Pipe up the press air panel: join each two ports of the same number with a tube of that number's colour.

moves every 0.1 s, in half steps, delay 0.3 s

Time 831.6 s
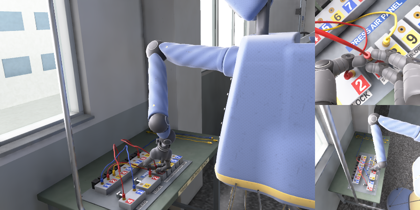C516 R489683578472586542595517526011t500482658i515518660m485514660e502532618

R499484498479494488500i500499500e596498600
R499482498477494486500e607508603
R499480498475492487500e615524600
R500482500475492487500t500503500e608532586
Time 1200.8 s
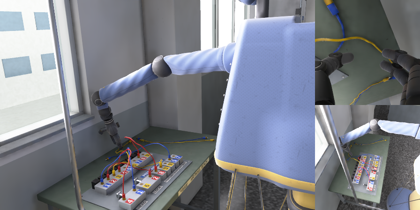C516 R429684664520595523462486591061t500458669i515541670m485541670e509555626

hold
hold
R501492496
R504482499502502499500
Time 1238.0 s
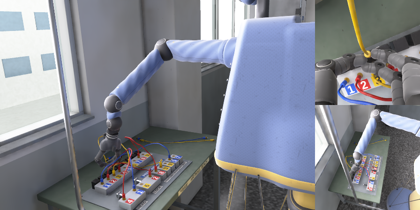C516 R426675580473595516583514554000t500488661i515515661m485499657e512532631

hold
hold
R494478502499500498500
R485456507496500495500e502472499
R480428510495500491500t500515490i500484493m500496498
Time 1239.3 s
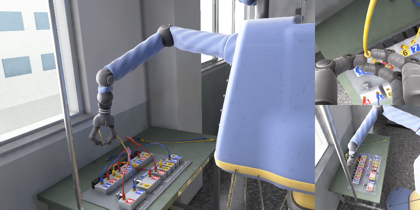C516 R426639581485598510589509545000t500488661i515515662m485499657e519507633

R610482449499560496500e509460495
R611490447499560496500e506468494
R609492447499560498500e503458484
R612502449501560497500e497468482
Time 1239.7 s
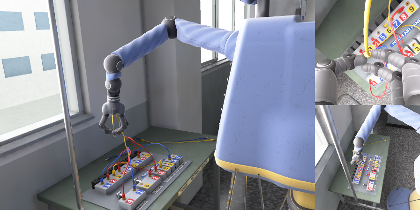C516 R447628573491599512599508507000t500488661i515515662m485498657e523499634

R607514452503558495500e485498484
R592546459509552495500e461528476
R571574465513544494500e434520443
R546596473517532493500e416530426
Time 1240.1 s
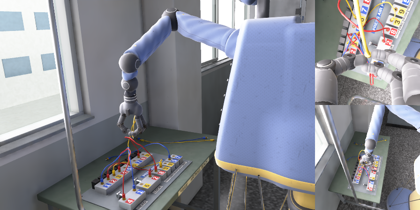C516 R471628563497599515592509463000t500488661i515515662m485498657e523493631

R524606482519520492500e413562429
R510608486519512492500e422586436
R503604489517508493500e429590434
R491588478515506493500e437580432
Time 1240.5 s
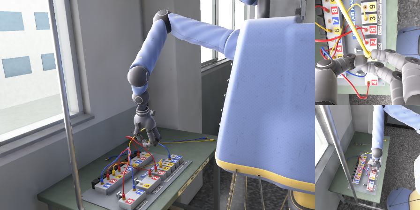C516 R484646557506597525578511439000t500488661i515515662m485498657e505501616

R478566463511504496500e444566427
R471546454508500498500
R468530451506500498500
R472522458506500498500t500524481i500475486m500490492
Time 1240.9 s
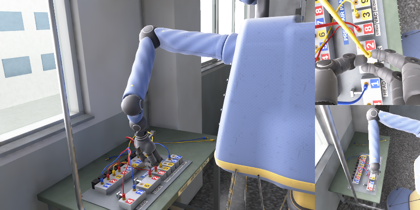C516 R483667553513593535575514435000t500488661i515515662m485498657e490519600

R477516467t500521484i500478488m500492494e475506445
R487508479t500518487i500481491m500495496e484492463
R495500491500500500500t500516489i500483492m500496497
Rt500514490i500485493m500498498
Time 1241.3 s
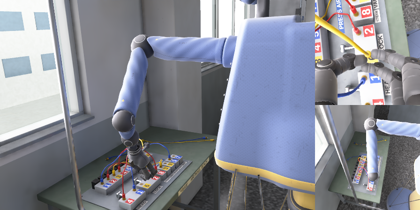C516 R477675544515591539575515435000t500488661i515515662m485498657e483524587

hold
hold
hold
hold
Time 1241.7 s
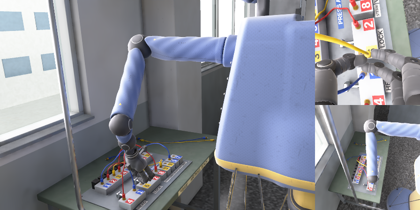C516 R475675542516591539575515435000t500488661i515515662m485498657e482524585

hold
hold
R489500499501500497500
R477502499
R472504498501500497500
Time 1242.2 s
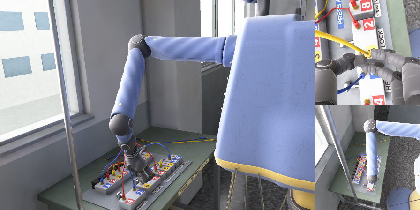C516 R475675542515591539575515435000t500488661i515515662m485498657e482524585

R477502499501498496500
R487500498
hold
hold
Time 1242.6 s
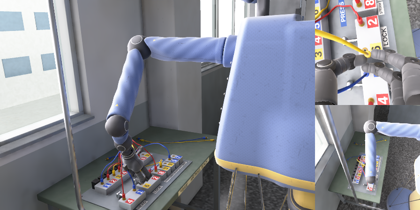C516 R470676543518590540575514436000t500488661i515515662m485498657e481525583

hold
hold
hold
R506502513
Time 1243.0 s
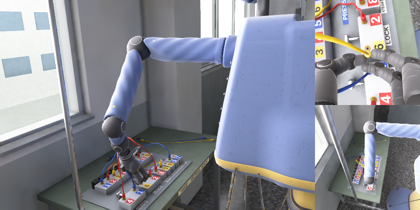C516 R469677543518590540576513436000t500488661i515515662m485498657e481525583

R511510528
R509516522
R504516511
R501508502
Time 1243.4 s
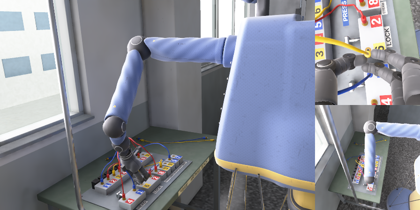C516 R470678546518590540576513436000t500488661i515515662m485498657e482526585

R501502497
hold
hold
hold
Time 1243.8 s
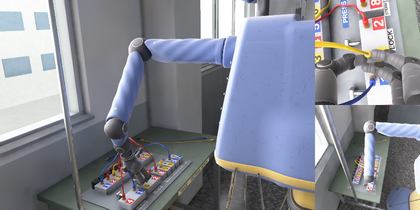C516 R471680548518590540576513436000t500488661i515515662m485498657e482527586

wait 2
R501498497
R503502497
R503506497
R501504497
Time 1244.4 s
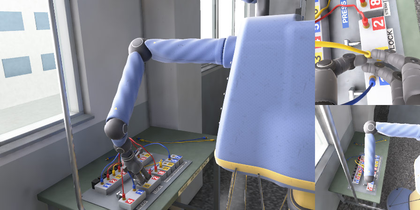C516 R471680548518590540576513436000t500488661i515515662m485498657e483527586

hold
R500502500
hold
R501502497t500516489i500483492m500495497
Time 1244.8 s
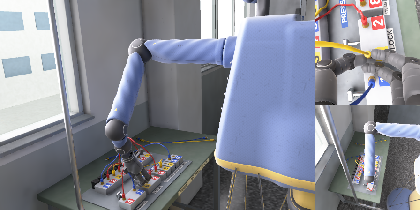C516 R471681548518590540576513436000t500488661i515515662m485498657e482528586

Rt500518487i500481491m500494496
R501502497t500520485i500479489m500492495
Rt500522483i500477487m500491493
R501504497t500524481i500476486m500489492
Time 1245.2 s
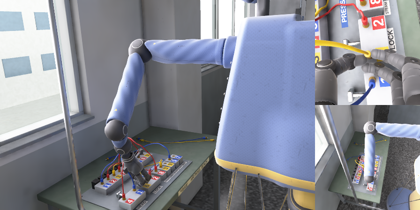C516 R471682548518590540576513436000t500488661i515515662m485498657e482529586

Rt500525480i500475485m500489491
hold
hold
R501502497
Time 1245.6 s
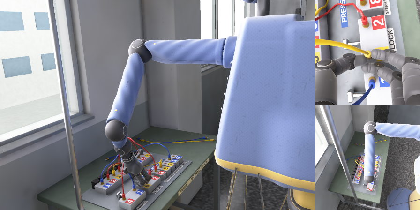C516 R471682548518590540576513436000t500488661i515515662m485498657e482529586

R501504497
hold
R503504497
R501506497
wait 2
R501502497m500489492
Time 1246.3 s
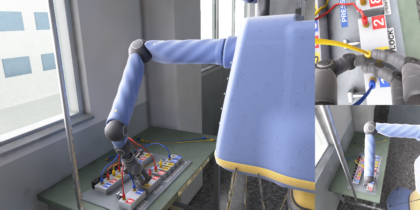C516 R471682548518590540576513436000t500488661i515516662m485498657e482529586

R501500497t500518485i500481489m500496495
Rt500504494i500493495m500510501
Rt500493498i500502498m500519503
R501498497t500491499i500503499m500519504
R499492498499500503500t500492499i500504499
R501488497493492504500t500496500i500502500e510482520
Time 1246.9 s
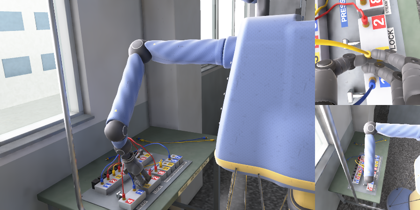C516 R471683548518590540576513436000t500488660i515515661m485502657e482530586

R504488499487482506500t500500499e518474536
R506486500481476508500t500501500e528478556
R504484499480474508500e539494580
R506488498479474507500e551518597
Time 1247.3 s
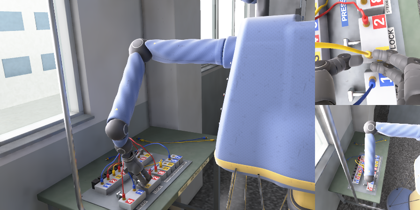C516 R471682548514592538578513439016t500479659i515518660m485518660e484526590

R504486501479474507500e559528603
R504488501481476506500e561532596
R504490499483480505500e552520572
R503494497490488503500e531510541
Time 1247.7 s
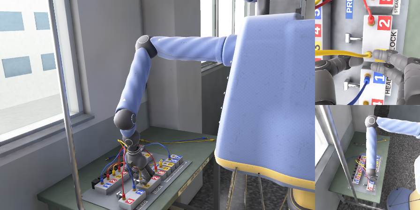C516 R472679548503597525589509454015t500480659i515518660m485518660e495527609

hold
hold
hold
hold
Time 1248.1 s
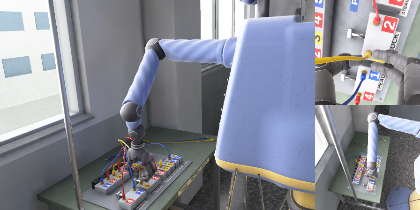C516 R472677548497599516593508465015t500480659i515518660m485518660e501529618

hold
hold
R502500499
hold
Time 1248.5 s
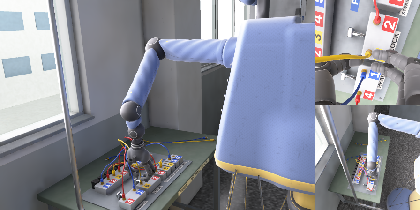C516 R472677548498599516593508465015t500480659i515518660m485518660e502529619

hold
hold
R497494499497500499500t500505500i500495500m500494500
R496492501496500499500
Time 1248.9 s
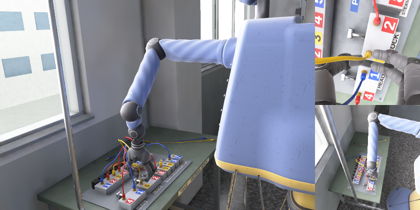C516 R472678548498599516593508465015t500480659i515518660m485518660e502530619

Ri500495500
R500498500t500504500i500495500m500494499
Ri500495500m500494500
R501500496t500504500i500495500m500495500
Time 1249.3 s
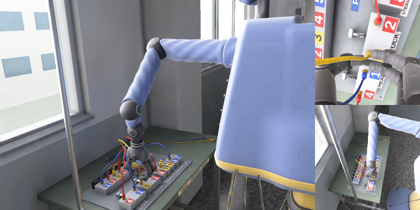C516 R471677549498599514593507465006t500485659i515514660m485513661e503529621

R501504496t500504500i500495500m500495500
R503508495t500504500i500495500m500495500
R502514493t500505500i500495500
R502522493t500502499i500498500m500499499
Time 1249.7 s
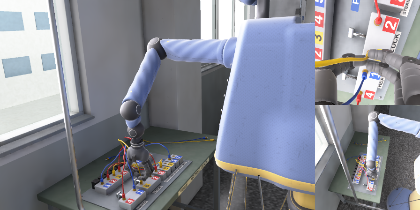C516 R471677549498599514593507465000t500489659i515509660m485507660e503530620

R503526497t500506496i500496498m500497497
R506530498t500509495i500494497m500494496
R504526499i500493498
R502526499i500493500
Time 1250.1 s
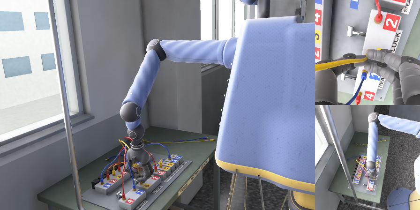C516 R471680548498599514593507465000t500490657i515507658m485504659e502532620

R502528499
R504528499
hold
hold
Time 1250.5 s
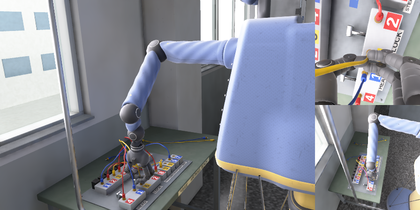C516 R471681548498599514593507465000t500491655i515508655m485502658e502533619

R504528499
R501530497
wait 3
R504510499
R506494500
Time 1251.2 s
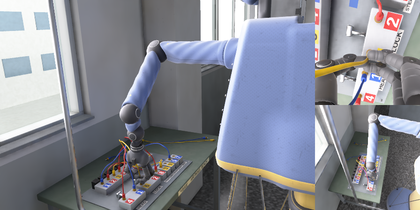C516 R471681548498599514593507464000t500491654i515508655m485502658e502533619

R504488501
R504486499
Rm500496497e500490500
R501494497t500508495i500492497
